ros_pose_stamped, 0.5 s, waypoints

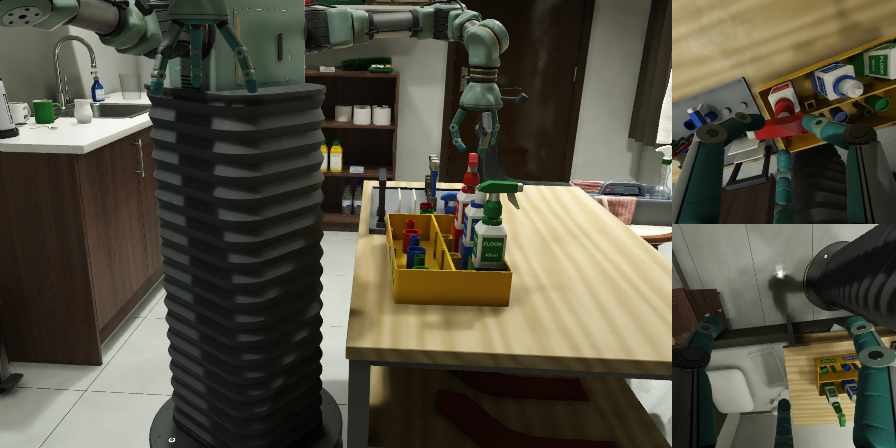R 339 -344 438, 0 0 -100, 0 100 0, 142, tips 0 -82 147, 71 41 147, -71 41 147. L 480 322 262, 0 0 -100, 74 -67 0, 49, tips 0 32 146, 28 -16 146, -28 -16 147. Base. Camera 1130 -933 525, -62 72 -31, 75 66 1
right_pose: {position: {x: 0.3388, y: -0.3442, z: 0.4379}, orientation: {x: 0.000, y: -1.000, z: 0.000, w: 0.001}}
right_gripper: {position: 0.1421}
right_thumb: {thumb_x: 0.0000, thumb_y: -0.0818, thumb_z: 0.1467}
right_index: {index_x: 0.0707, index_y: 0.0408, index_z: 0.1467}
right_middle: {middle_x: -0.0707, middle_y: 0.0408, middle_z: 0.1467}
left_pose: {position: {x: 0.4797, y: 0.3222, z: 0.2625}, orientation: {x: 0.913, y: 0.407, z: -0.002, w: 0.000}}
left_gripper: {position: 0.0490}
left_thumb: {thumb_x: 0.0000, thumb_y: 0.0320, thumb_z: 0.1465}
left_index: {index_x: 0.0283, index_y: -0.0165, index_z: 0.1464}
left_middle: {middle_x: -0.0282, middle_y: -0.0165, middle_z: 0.1467}
base: {forward: 0.0000, left: 0.0000, turn_left: 0.000}

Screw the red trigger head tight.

right_pose: {position: {x: 0.3386, y: -0.3444, z: 0.4379}, orientation: {x: 0.000, y: -1.000, z: -0.001, w: 0.001}}
left_pose: {position: {x: 0.4795, y: 0.3234, z: 0.2542}, orientation: {x: 0.875, y: 0.484, z: 0.003, w: 0.000}}
left_gripper: {position: 0.0488}
left_thumb: {thumb_x: 0.0000, thumb_y: 0.0319, thumb_z: 0.1465}
left_index: {index_x: 0.0279, index_y: -0.0164, index_z: 0.1463}
left_middle: {middle_x: -0.0287, middle_y: -0.0163, middle_z: 0.1462}
base: {forward: 0.0002, left: -0.0001, turn_left: 0.000}
